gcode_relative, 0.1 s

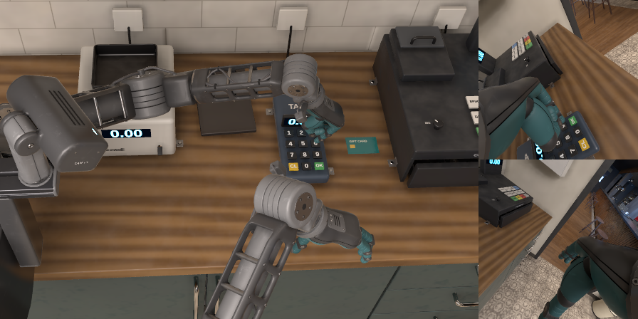R 637 -47 1288, 0 0 -100, 100 0 0, 96, tips 15 -12 123, 21 106 124, 4 106 125, -13 107 122. L 707 338 1081, -17 1 -99, -99 -1 17, 0, tips 21 -44 80, 17 -48 125, 6 -43 74, -10 -40 66. Base. Camera 364 -568 2354, 10 55 -83, 99 -9 6

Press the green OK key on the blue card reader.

G4 P0
